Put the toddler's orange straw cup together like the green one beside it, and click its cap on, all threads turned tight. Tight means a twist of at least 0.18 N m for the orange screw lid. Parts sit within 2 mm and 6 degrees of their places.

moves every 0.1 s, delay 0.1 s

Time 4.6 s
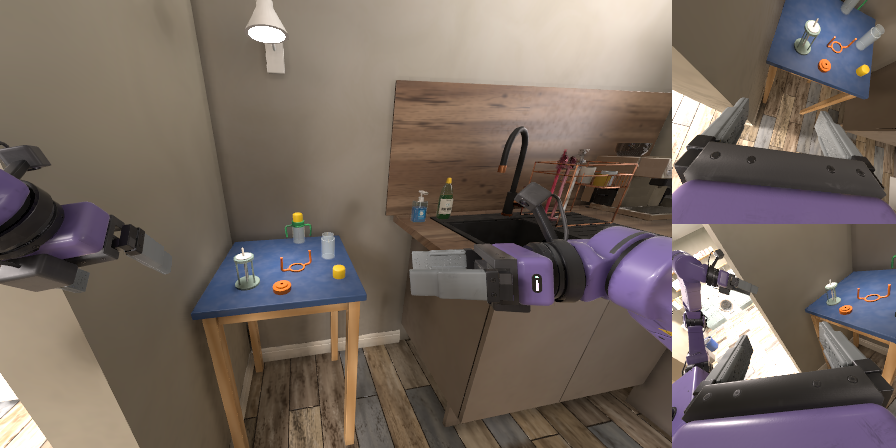C520 R527544314407518531535523591094e630590261 L426547316491576564596489526094e382549229 E486520

hold
R500499500 L500499500
R500495500e500495500 L500495500e500495500
R500490500e500490500 L500490500e500490500
R500483500e500483500 L500483500e500483500
R500479499e500479500 L500479499e500479500
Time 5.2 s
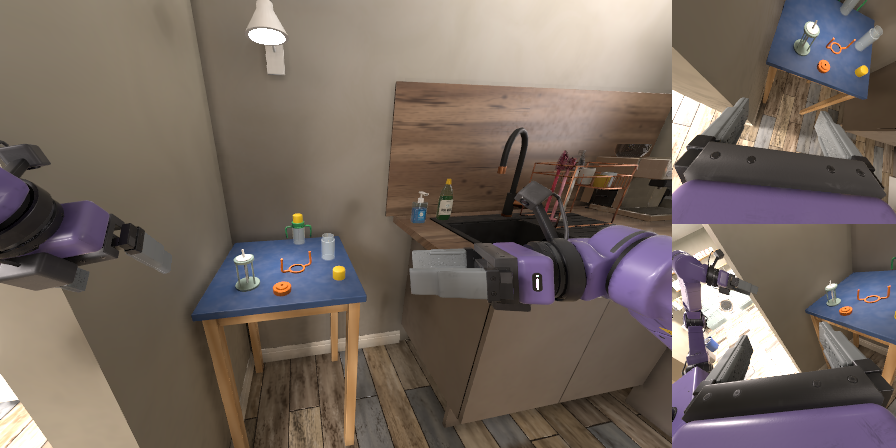C520 R527544314407518531535523591094e630590261 L426547316491576564596489526094e382549229 E486520

R500473500e500474501 L500473500e501475500
R500471500e500472501 L500471500e502473500
R500472500e500473501 L500472500e501474500
R500473500e500474501 L500473500e501474500
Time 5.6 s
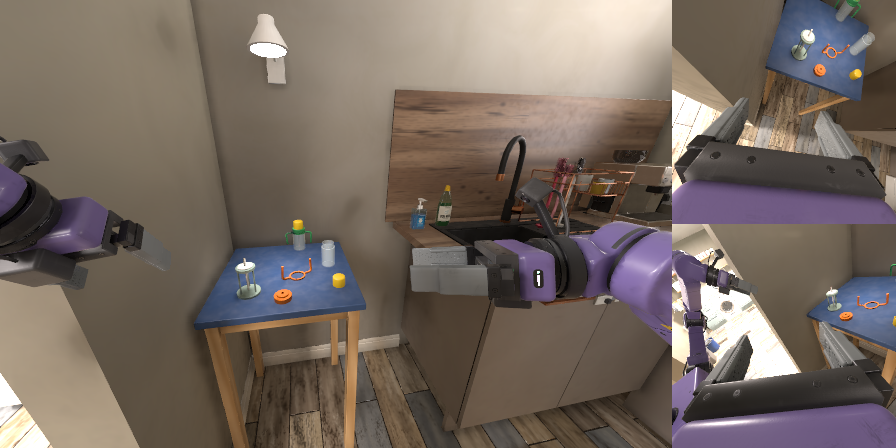C520 R527543314407518531535523591094e630590261 L426546316492576564596488526094e382549229 E486520

R500474500e500475500 L500474500e500475500
R500475500e500476500 L500475500e500475500
R500476500e500476500 L500476500e499476500
R500475500e500475500 L500475500e500475500
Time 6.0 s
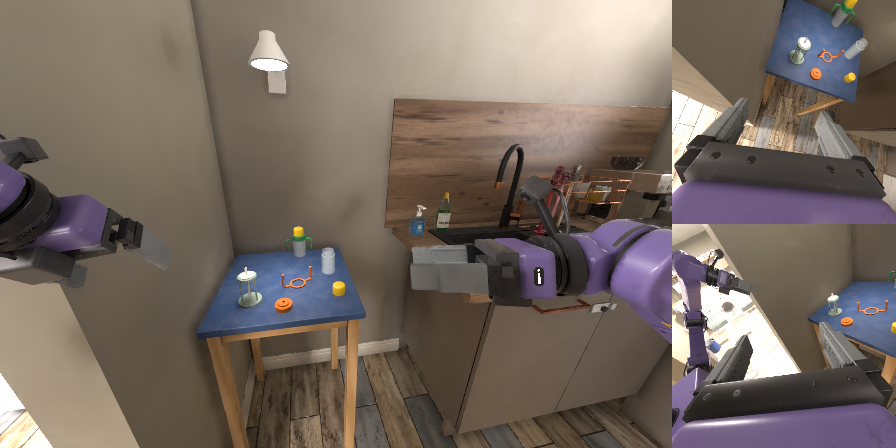C520 R527542314407518531535523591094e630590261 L426546316491576564596489526094e382549229 E486520

R500475500e500475500 L500475500e500475500
R500474500e500474500 L500474500e500475500
R500475499e500475500 L500475500e500475500
R500476500e500476499 L500476500e499476500
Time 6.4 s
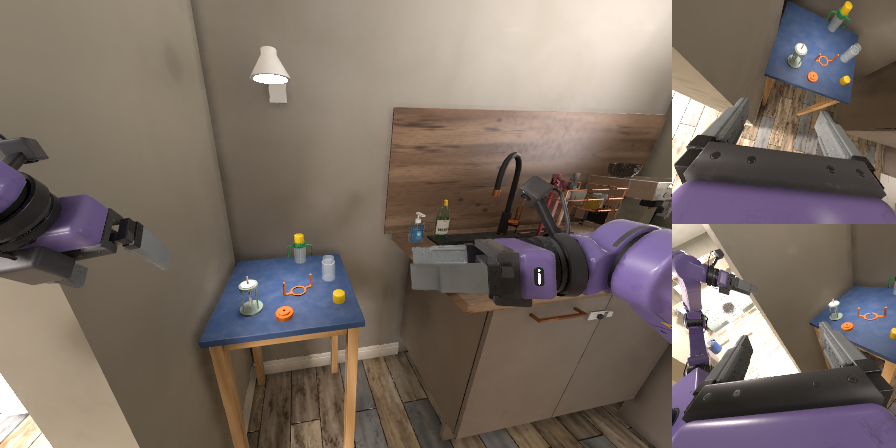C520 R527542314407518531535523591094e630590261 L426545316491576564596489526094e382549229 E486520

R500476500e500476500 L500476500e499475500
R500474500e500474500 L500475499e499474500
R500472500e500472500 L500472500e500473500
R500473500e500473500 L500473500e500473500
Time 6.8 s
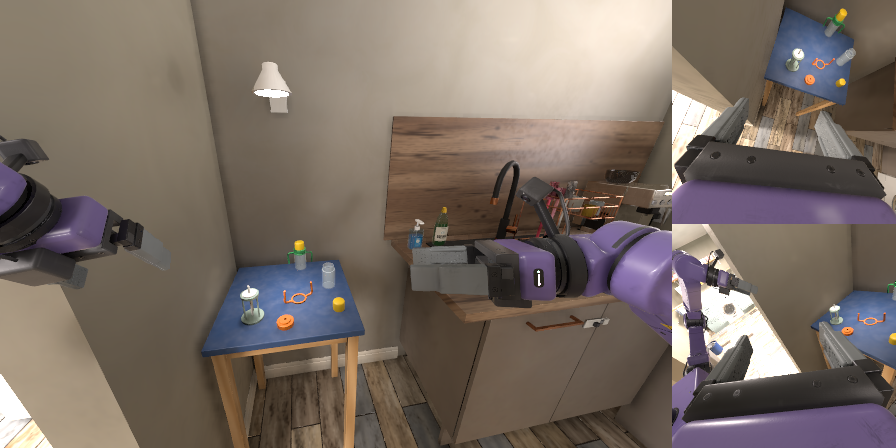C520 R527543314407518531535523591094e630590261 L426546316491576564596489526094e382549229 E486520

R500473500e500473500 L500472500e501473500
R500474500e500475500 L500475500e500474499
R500475500e500475500 L500475500e500475500
R500475499e500475500 L500475500e500475500
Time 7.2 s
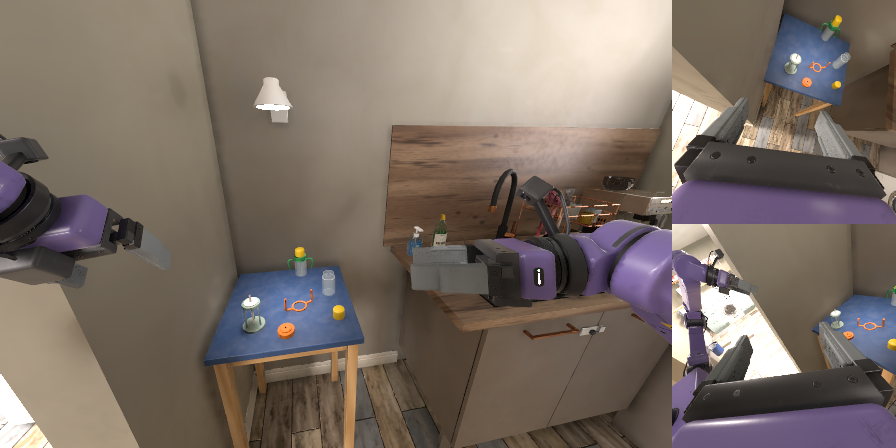C520 R527542314407518531535524591094e630590261 L426546316491576564596489526094e382549229 E486520

R500476500e500476499 L500475500e499476500
R500476500e500476499 L500476500e499475500
R500478500e500477499 L500479500e498476499
R500482500e500480498 L500482500e498479499
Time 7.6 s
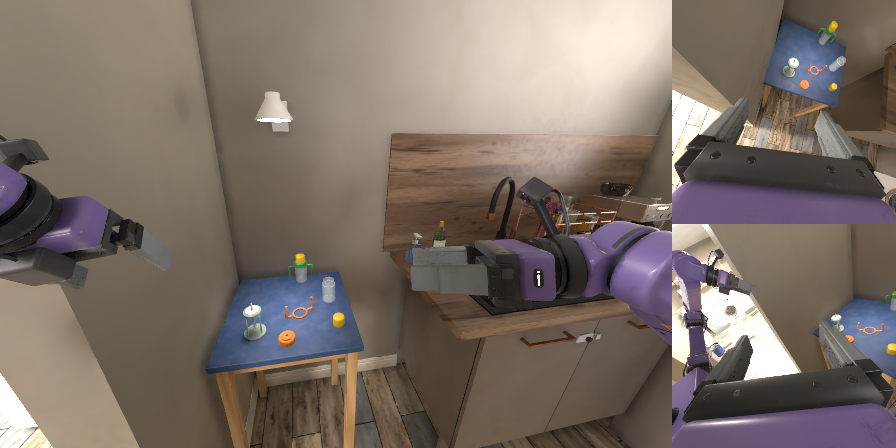C520 R528543314407518531535524591094e630590261 L426546316491576564596489526094e382549229 E486520

R499488500 L500488499e498486499
hold
R500497500
hold
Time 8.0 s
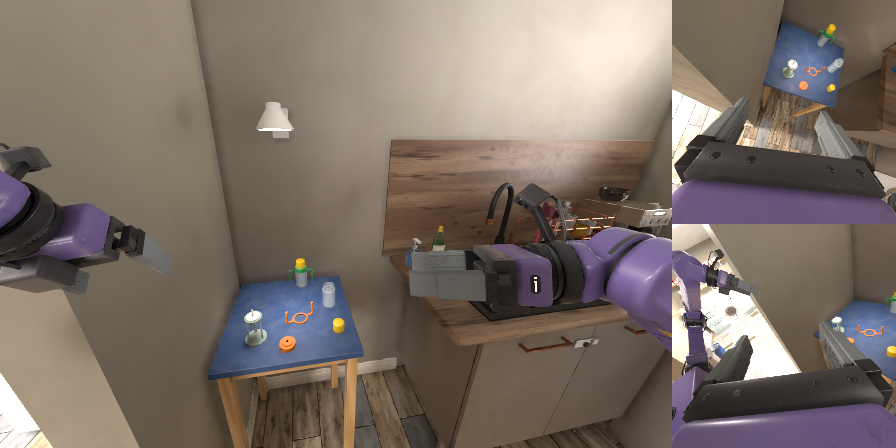C520 R527545314407518531535524591094e630590261 L426548316491576564596489526094e382549229 E486520

hold
L500499500
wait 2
B499500496
B497500487
B494500475
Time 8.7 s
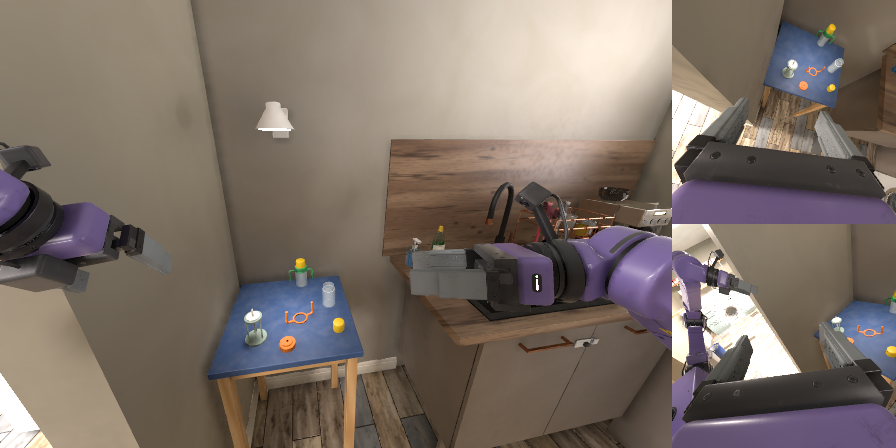C520 R527544314407518531535523591094e630590261 L426547316491576564596489526094e382549229 E486520

B491500464
L502498499 B488500455
R502500498 L502499499 B486501445
L501499500 B484501437
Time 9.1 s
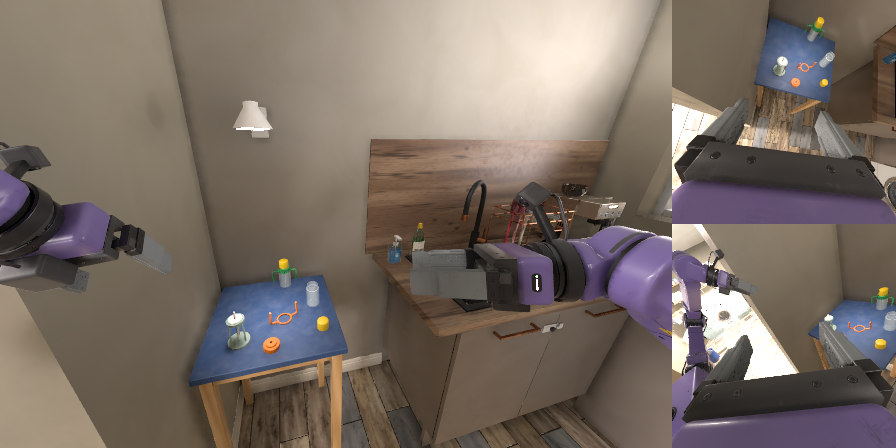C520 R527544314407518531535524591094e630590261 L426547316492576564596488526094e382549228 E486520

R501500499 L501500500 B482501429
B480501425
R501499499 B479502419
L501499499 B479502415
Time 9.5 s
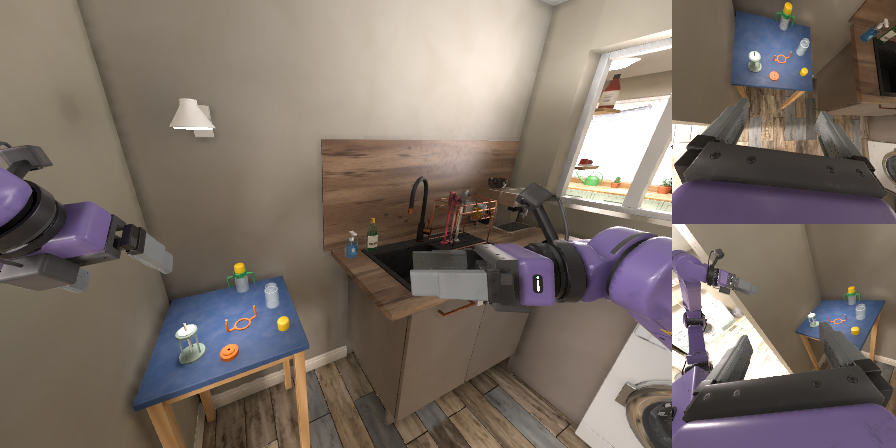C520 R528544314407518531535524591094e630590260 L427547316492576564596489526094e382548229 E486520

B478502412
B478502413
B477502413
B478502415
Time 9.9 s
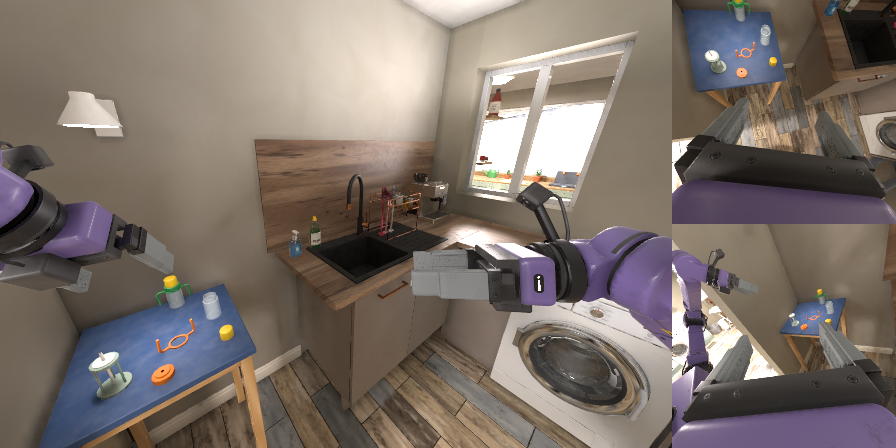C520 R528544314407518531535524591094e630590260 L427547317491576564596489526094e382548229 E486520

B479502418
B481502423
B482502430
B484501437
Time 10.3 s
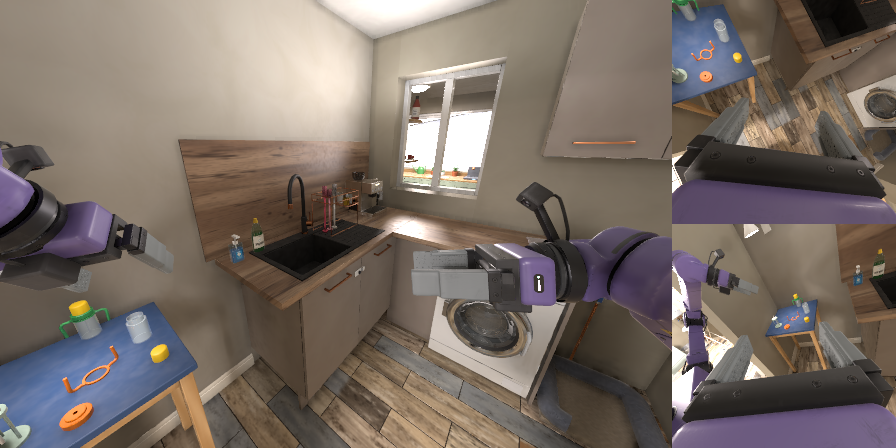C520 R528544314407518531535523591094e630590261 L427547317491576564596489526094e382548229 E486520

B486501445
L498500499 B488501453
B490501463
R498500501 B493501474
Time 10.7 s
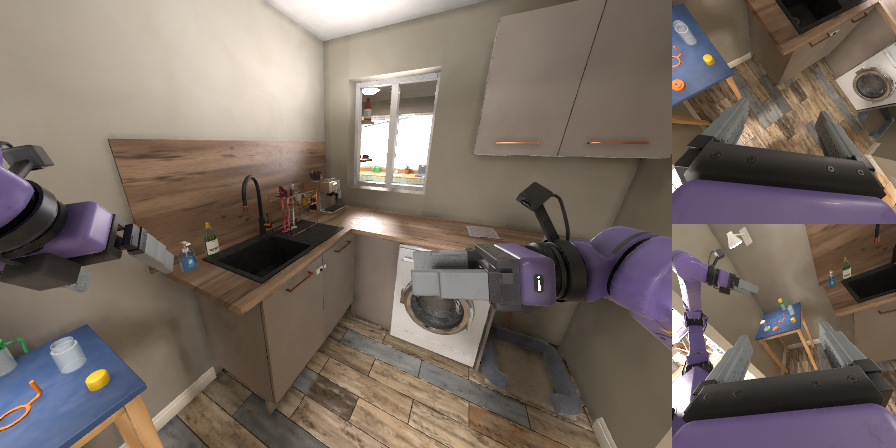C520 R528544314407518531535523591094e630590261 L427547317491576564596489526094e382548229 E486520

B496501485
R497500501 L498500500
hold
hold
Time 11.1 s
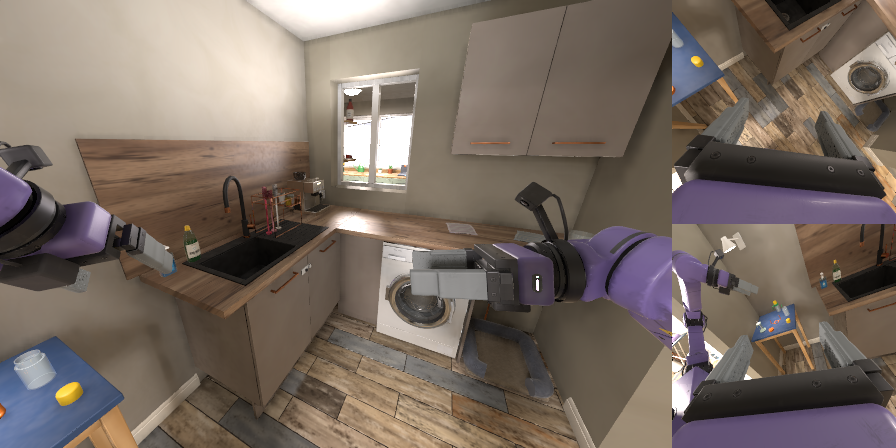C520 R527544314407518531535523591094e630590261 L427547316491576564596489526094e382548229 E486520

hold
hold
R497494506492500505500 L508507497495502497500 B500500500
R492487514484500511500 L516517493489505494500
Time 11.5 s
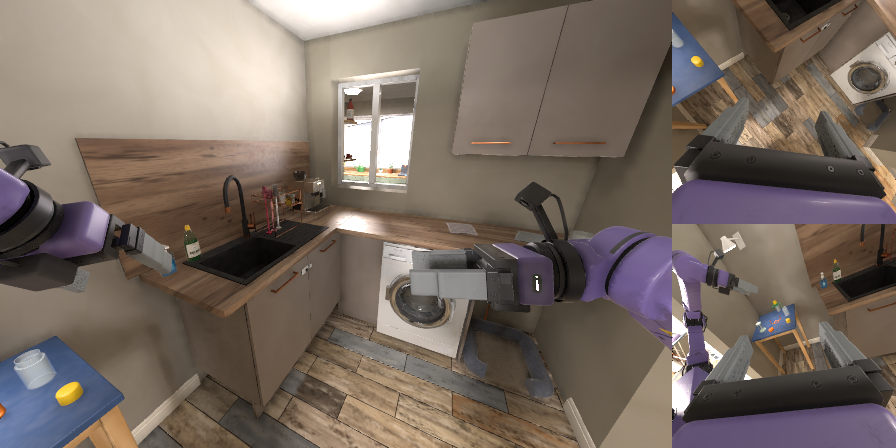C520 R527544314407518531535523591094e630590261 L426547316491576564596489526094e382548229 E486520

R486479526472501518500 L528528487480509489500
R483475536464503523500 L536534482474513486500
R483473545458505526500 L542534475469515482500
R486474551456506527500 L544530469467517481500
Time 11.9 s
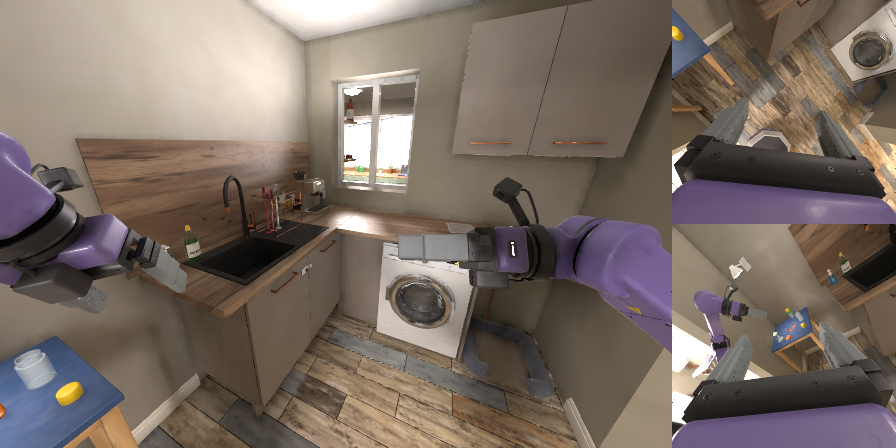C520 R523538321404510528529554579094e629583265 L435555312505588548596483521094e382549232 E486520

R490477555456507528500 L543523464467518480500
R493480558456509529500e487480520 L539516462467519480500
R496484561456511529500e487481518 L535508462468520479500
R499488564457512530500e485478517 L530501462468521479500
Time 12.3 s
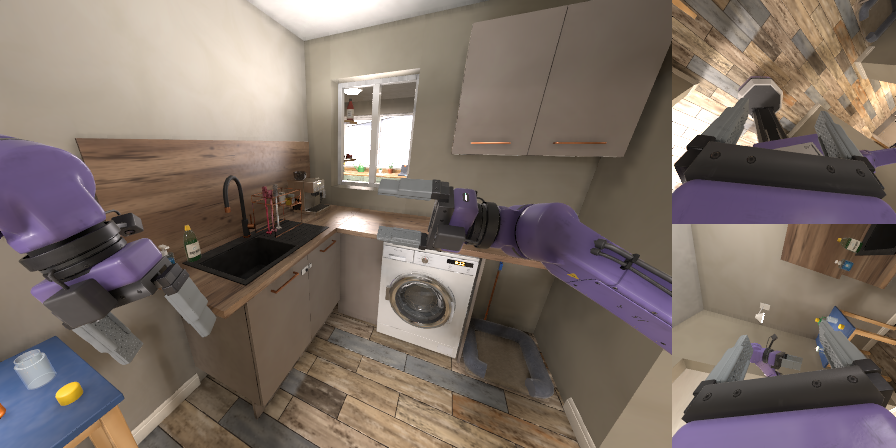C520 R519530340406494535508593537094e625574271 L450564301533594507594467510094e384551240 E486520

R503492565458512531500 L525494464468521478500
R507495564459513532500 L519489465469521478500
R511499562460514533500 L513484469469521477500
R513502560462514534500 L508481473470521476500
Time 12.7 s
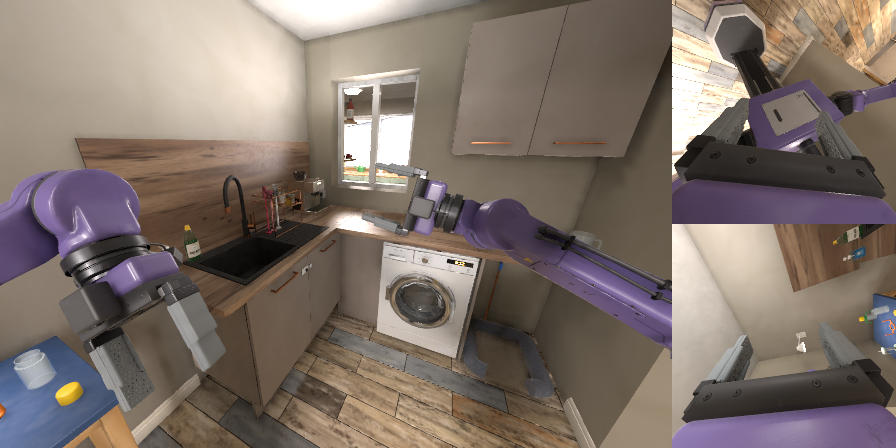C520 R519526362417484553474596487094e619565277 L459563288551577463584446504094e385556247 E486520

R515506557463514535500 L503479479470520476500
R517510555465515537500 L499480485470520476500
R518514550466515538500 L500486493470519476500
R518518546468515540500e478480509 L505495501471518478500
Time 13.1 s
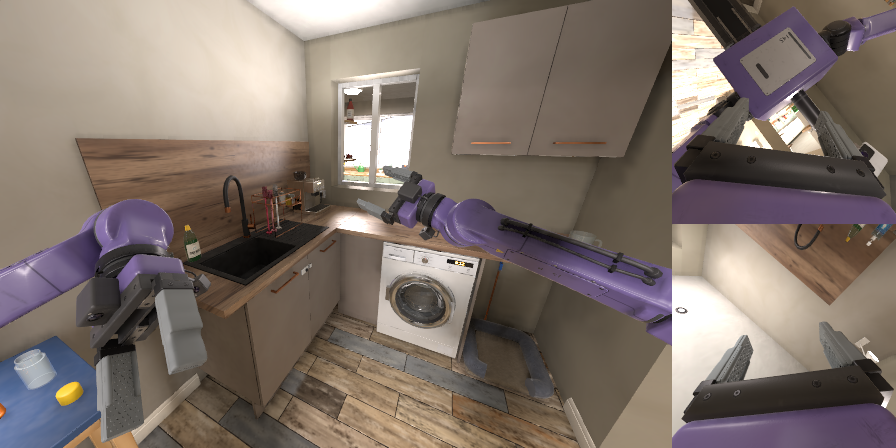C520 R524528383434482573434562457094e612554279 L461557279554541427567427509094e386563255 E486520

R516522540469514541500e480488512 L521513506478511487500
R514527536470514542500 L536530507487504498500
R513532530471513543500 L546544506498497509500
R510536524473513544500 L547550504505493515500e515497513
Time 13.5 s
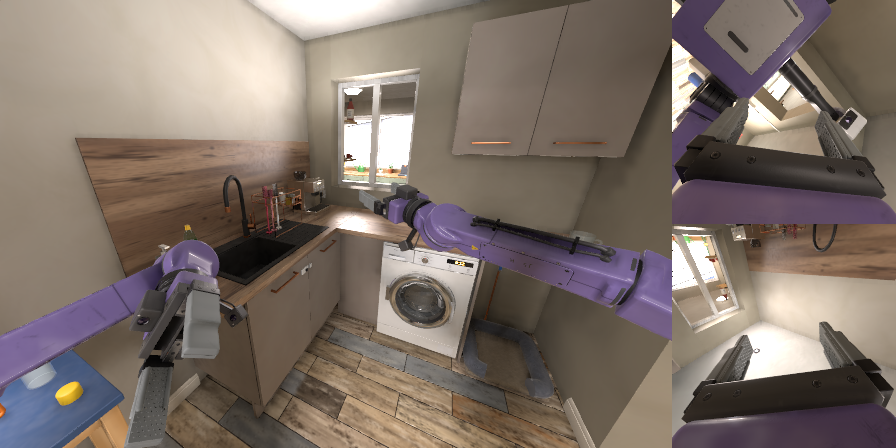C520 R530535398457486589410505457094e605549282 L467559280546508412555419521094e391570263 E486520

R505541517474513545500 L544556505512491520500e514491509
R501546513475513545500 L539561507516489522500
R496551508475513544500 L532565511520488523500
R493555503476514544500 L525568516522487524500
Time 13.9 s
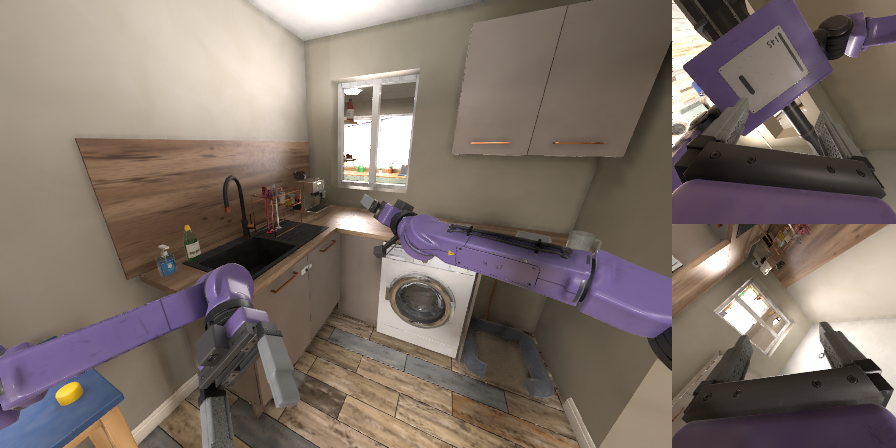C520 R532549405476499597419445479094e601551289 L482578282550526418569430520094e396568268 E486520

R489558496476514544500 L516570522526486524500
R486561490476515544500 L507570528529486525500
R482563483475515544500 L497567535532487524500
R479564477475516543500 L488562541534488524500
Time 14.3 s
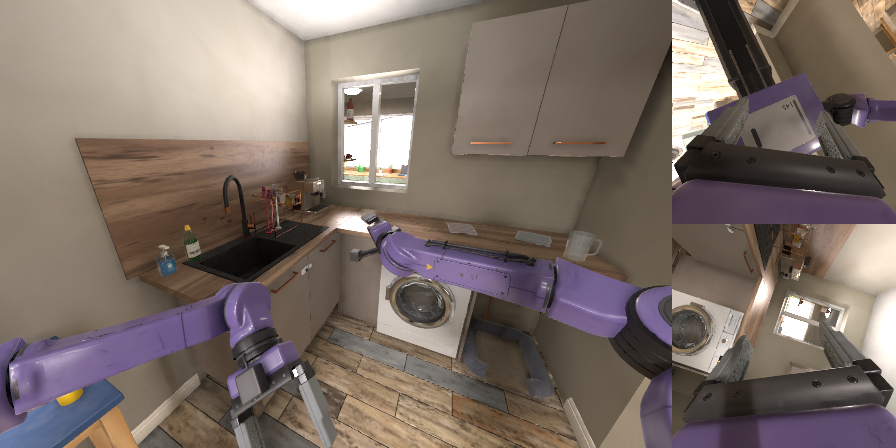C520 R529569405489519598460409513094e597555294 L489602289549561438584447514094e399563268 E486520

R476565470474517543500 L478555548536489522500
R474565464474517541500 L469547553537490521500
R471562456473518541500 L461536557539492519500
R470559449472519539500 L456525559540494518500
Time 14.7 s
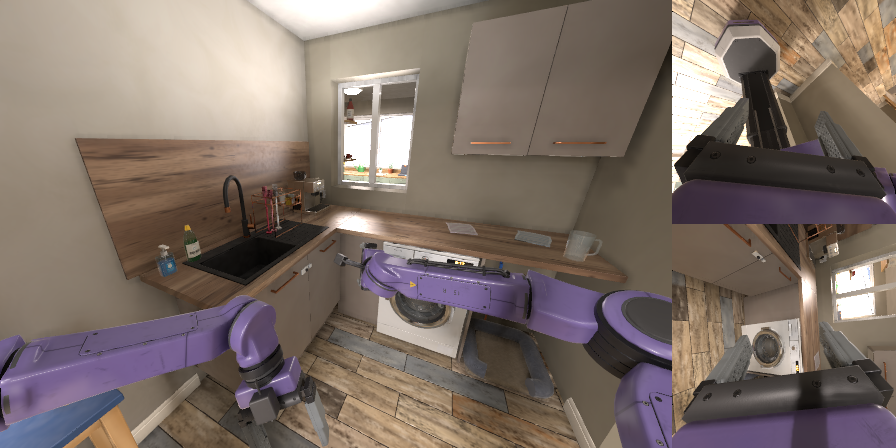C520 R521592395491543590516412544094e595560299 L484623304534591475594467508094e401557266 E486520

R469554441470521538500 L452512559540497517500
R469549435469521537500 L449501558540500516500
R471542430469522535500 L449489553538503514500
R473534429470522532500 L453482546535505512500e488484475
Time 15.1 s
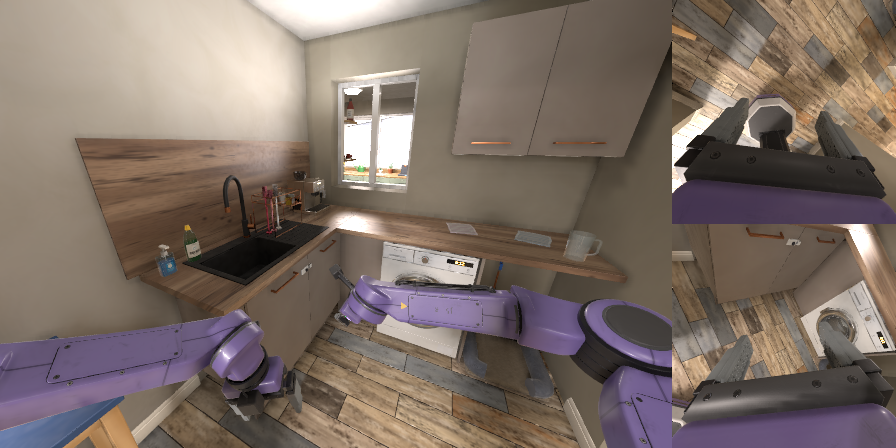C520 R510612376485567573564450559094e594566302 L468630324515597521599485502094e400551260 E486520

R479523439474518526500 L463479534528506509500
R486514453480514519500 L473482523521506507500
R493506474489507510500 L485488512512504504500
R497503489495503504500 L493494506
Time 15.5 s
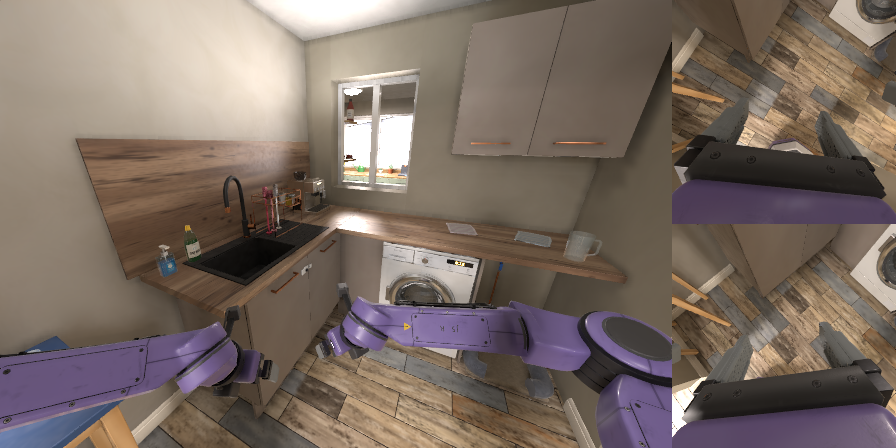C520 R502622354474581553587495550094e597571302 L454625338506585553600498492094e396547253 E486520

L498498502502500501500
hold
hold
hold
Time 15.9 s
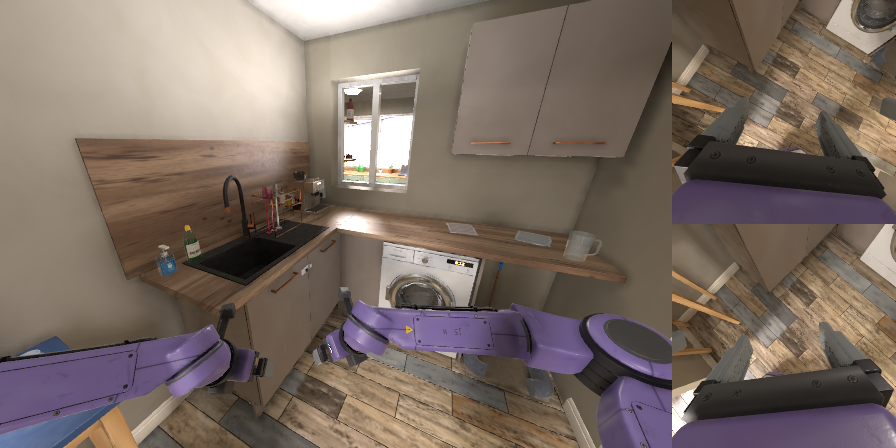C520 R501623351473582550588500547094e597572302 L452623339506582557600500490094e395547252 E486520

hold
B504500502
B510500506
B518500511
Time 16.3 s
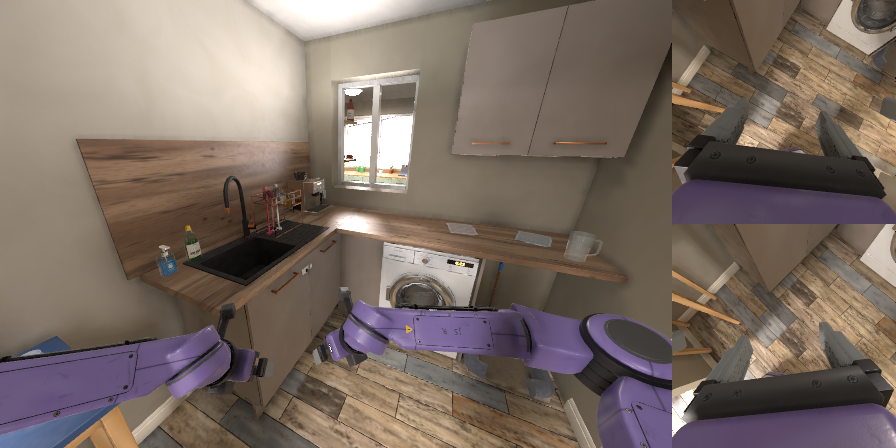C520 R501623351473582551588500548094e597572302 L452623339505582557600500490094e395547252 E486520

B526500516
B534501520
B542501524
L499501501 B548501528
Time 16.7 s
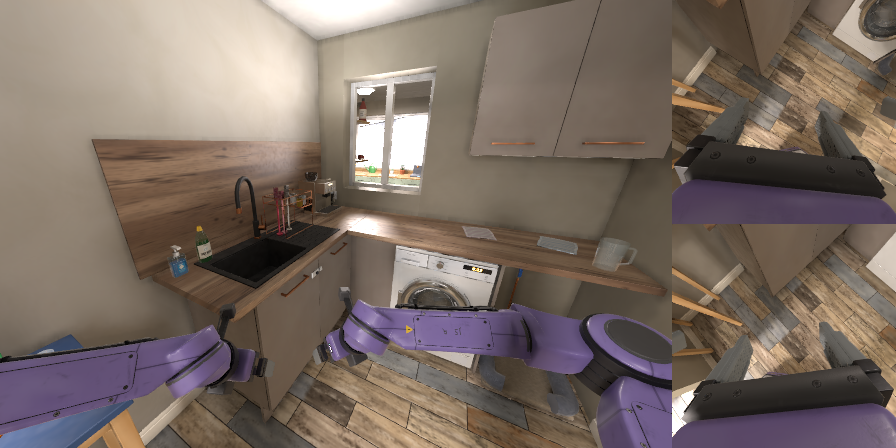C520 R501623351473582551588500548094e598572300 L452623339505582557600500490094e395547251 E486520

R499500501 B554501531
B559502536
R498500501 B565502539
B569503542
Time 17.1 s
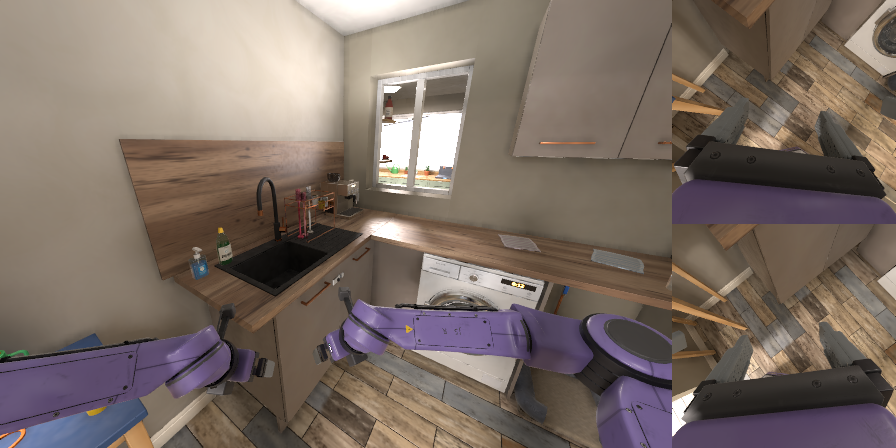C520 R501623351473582551588500548094e599572298 L452623339505582557600500490094e395547251 E486520

L498501501 B572503544
B575503546
B577503546
B579503548
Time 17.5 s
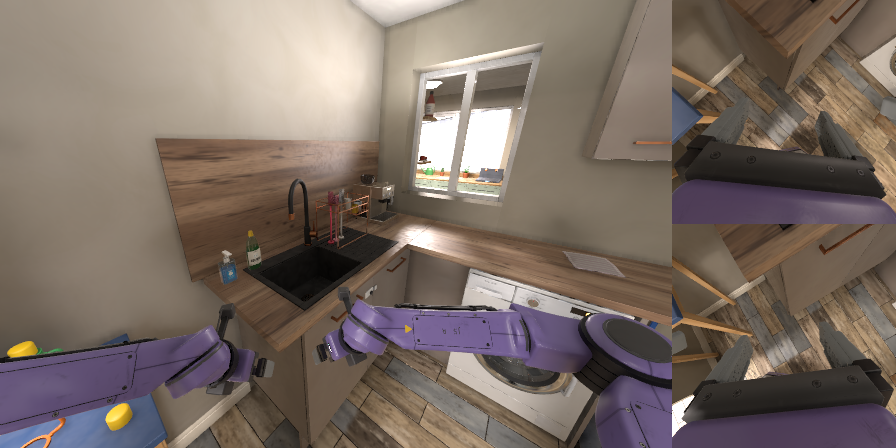C520 R501623351473582550588500548094e599572297 L452623339505582557600500490094e396547250 E486520

L499500500 B579504549
B579504547
R499500499 B577504546
B575503543
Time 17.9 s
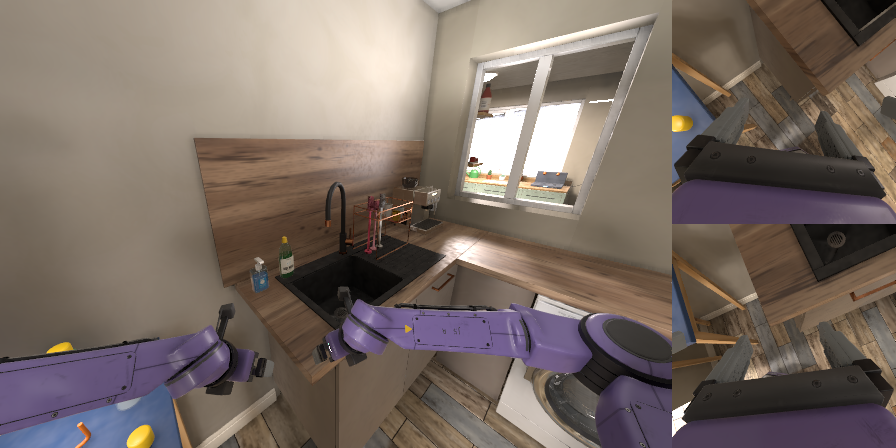C520 R501623351473582550588500548094e599572297 L452623339505582557600500490094e396547249 E486520

B572503543
B568503541
B564503539
B559502535
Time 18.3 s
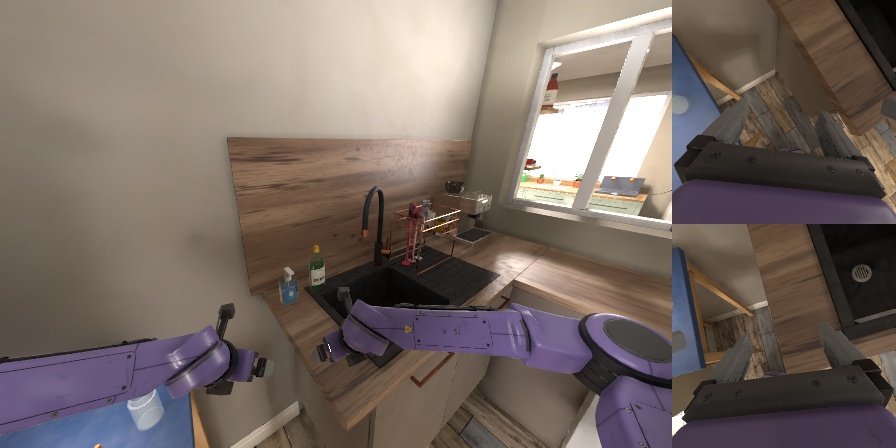C520 R501623350473582550588500548094e599572297 L452623339505582557600500490094e395547249 E486520

B553502531
R501499499 B547502528
B540502524
L501499498 B533501519
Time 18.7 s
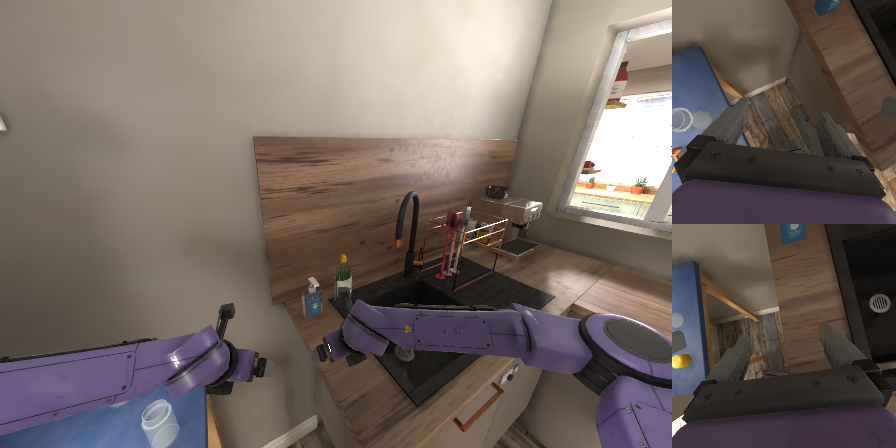C520 R501623351473582550588500548094e598572299 L452623339505582557600500490094e395547250 E486520

R501499498 L502499499 B525501513
B518501509
B510501505
B503501506
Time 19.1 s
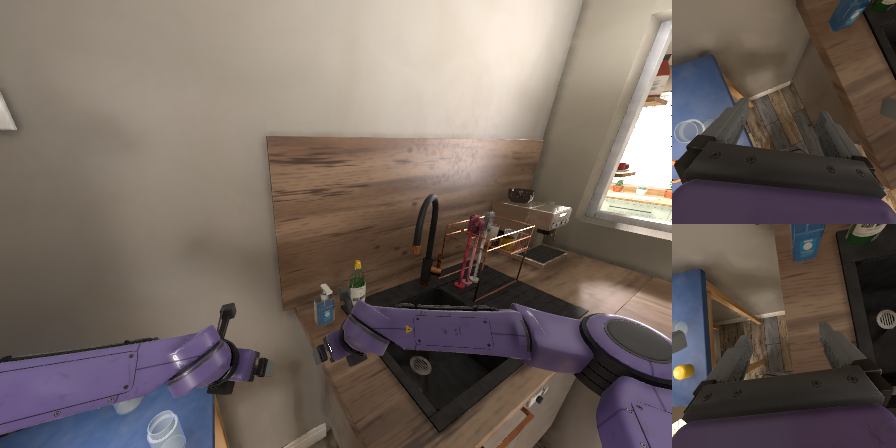C520 R501623350473582550588500548094e598572301 L452623339506582557600500490094e395547251 E486520

B500501517
L499499497 B499501537
R498499499 B500501555
R496500501 L495501500 B500501567
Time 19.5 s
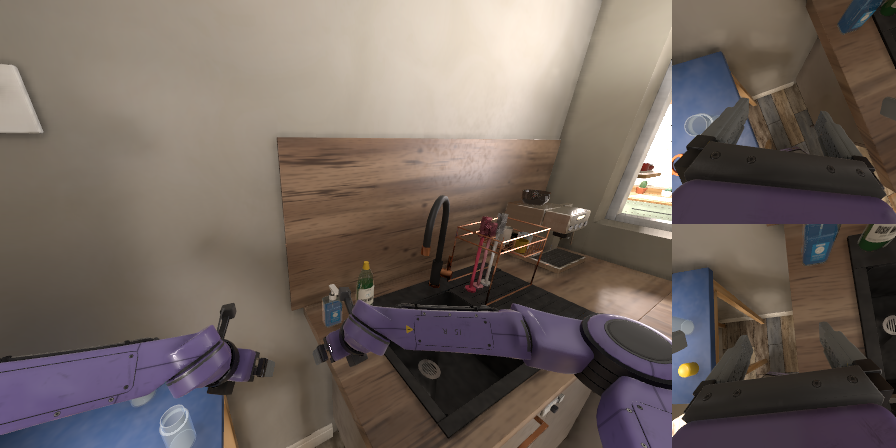C520 R501623351473582550588500548094e598572301 L452623339505582557600501490094e395547254 E486520

R496500501 B500501573
R498500500 B500501573
B499501569
B499501559
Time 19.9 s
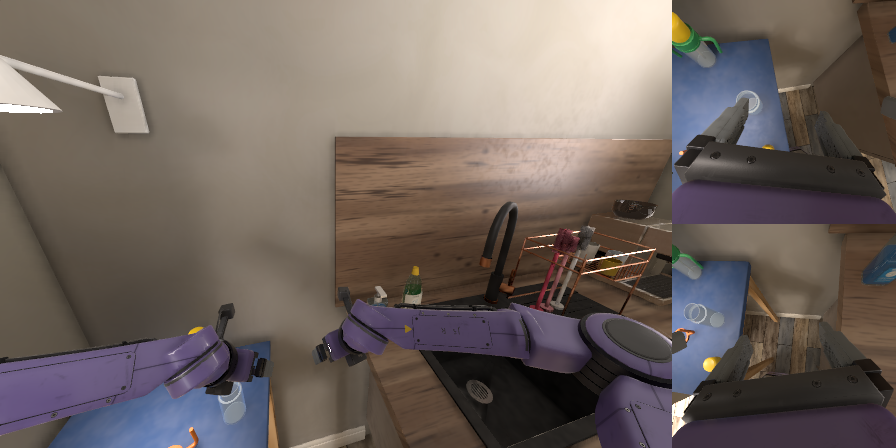C520 R501623351473582550588500548094e599572300 L452623339505582557600500490094e396547254 E486520

R501500500 B499501545
R502500500 L501500500 B500501528
L502500501
R503500500 L503500501
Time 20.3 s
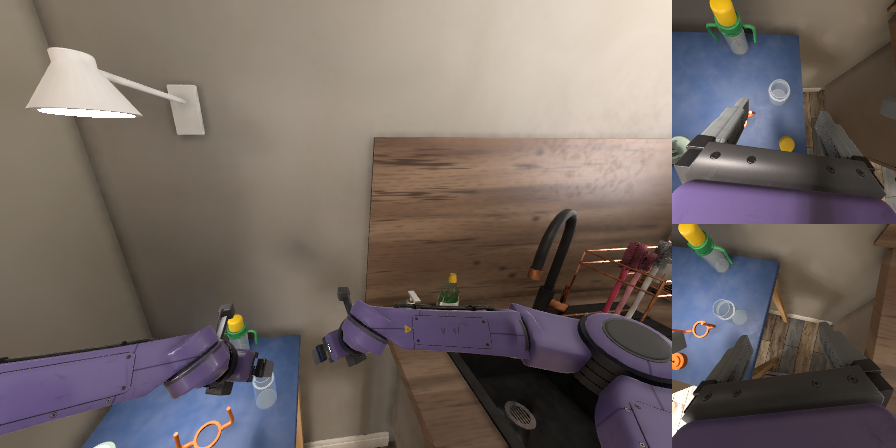C520 R501623351473582550588500547094e598572302 L452623339506582557600500490094e395547252 E486520

R503500500
hold
hold
hold
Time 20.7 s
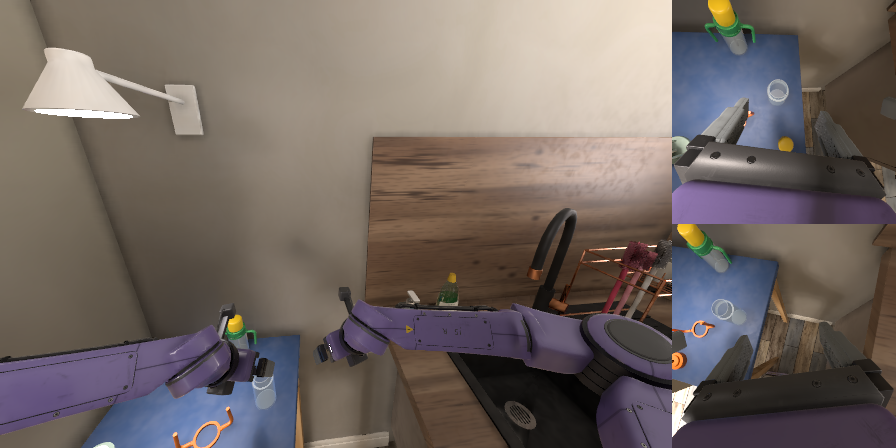C520 R501623351473582550588500548094e597572302 L452623339505582557600500490094e394547252 E486520

hold
hold
B500500500 E501501
E514513
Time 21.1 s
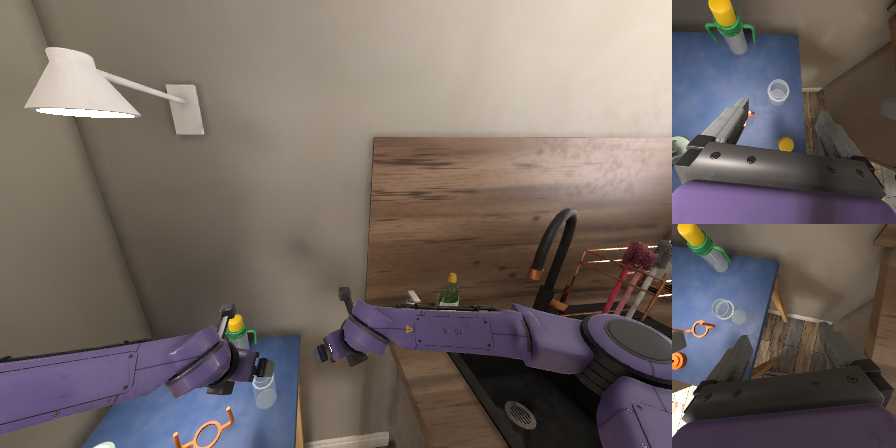C520 R501623351473582550588500548094e597572302 L452623339505582557600500490094e395547252 E486520

E542538
E576570
E605596
E616607
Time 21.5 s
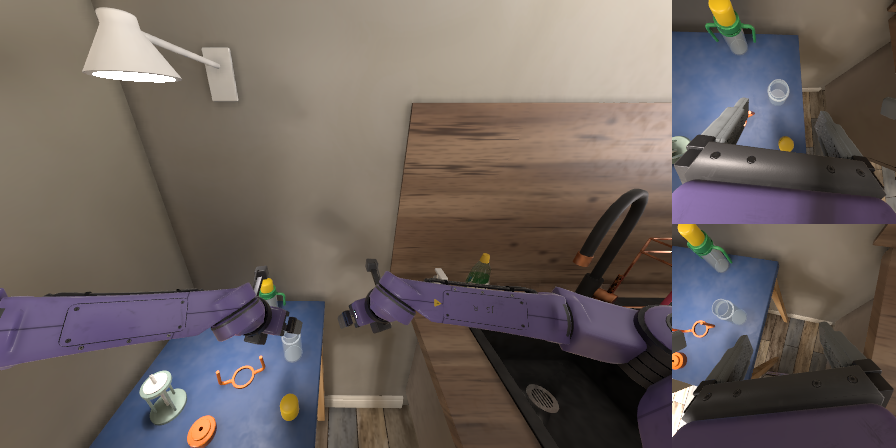C529 R523619349482582554595500532094e610568284 L473619346515582555596500473094e401543270 E496529

E605597
E575569
hold
hold
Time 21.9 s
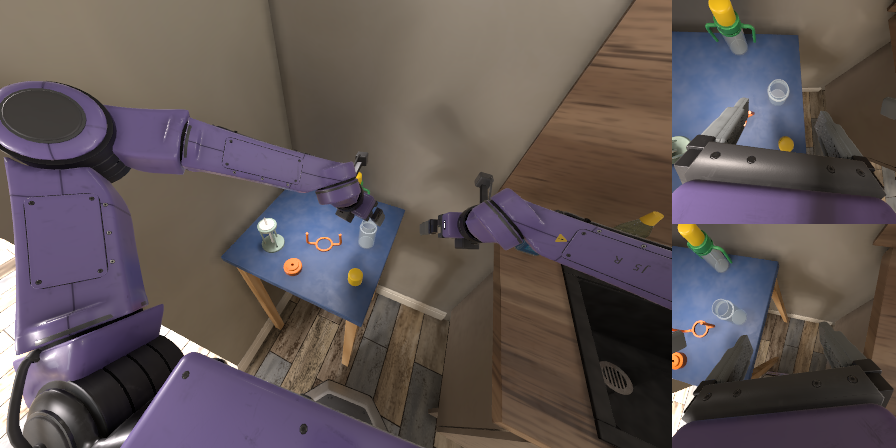C550 R571609333505582557600500491094e625558239 L524609350536582545578500437094e428533308 E520550

hold
hold
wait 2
L496507502500498500460
L491515505500495500460
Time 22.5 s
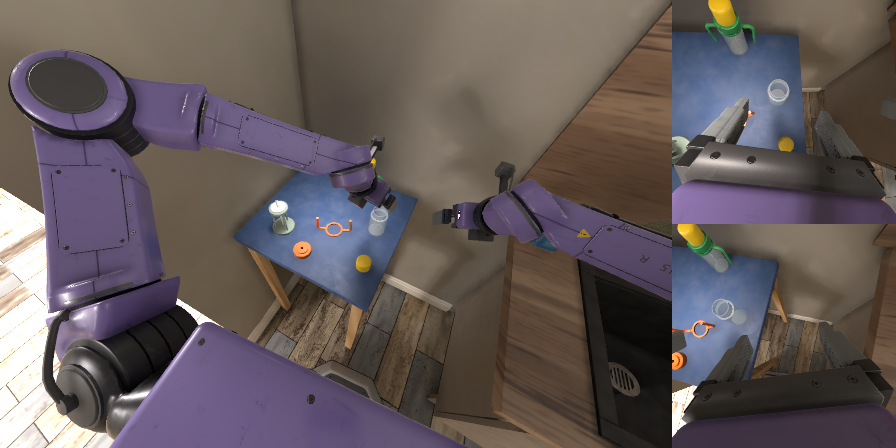C552 R575608330507582557599500488094e625557235 L528608349538582543575500434094e431532312 E522552

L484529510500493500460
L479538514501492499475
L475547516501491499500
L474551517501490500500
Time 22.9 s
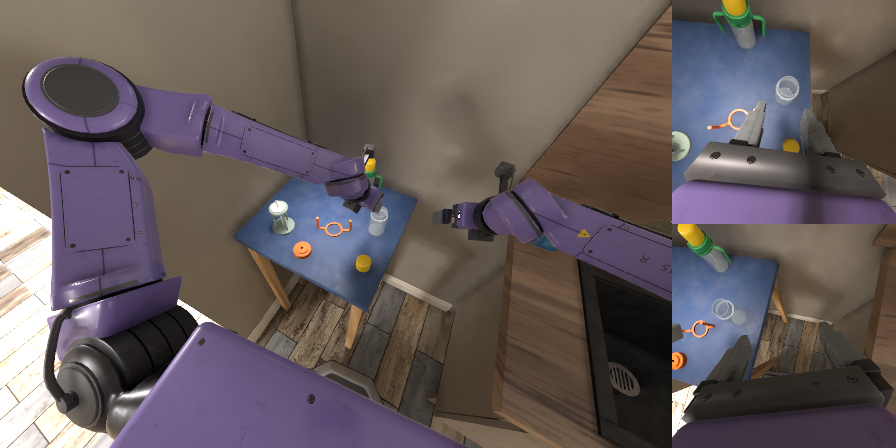C552 R575608330507582557599500488094e625557235 L524617352535582546580500440039e431535313 E522552

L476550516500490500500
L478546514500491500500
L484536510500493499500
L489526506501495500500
